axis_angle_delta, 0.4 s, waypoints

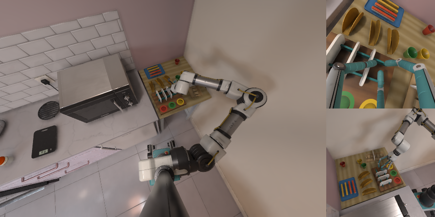R 609 -176 1003, 58 6 -82, 15 -99 4, 21, tips 0 -17 199, 14 9 199, -14 8 199. Base. Camera 90 -17 1814, 38 -6 -92, -16 -99 0

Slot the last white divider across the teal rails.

position: 1.5 -6.8 0.4; rotation: 0.02 -0.03 -1.00 27.1; gripper: 2.1; thumb: 0.0 0.0 0.0; index: 0.1 0.1 0.0; middle: -0.1 0.0 0.0
base: 0.0 0.0 0.0
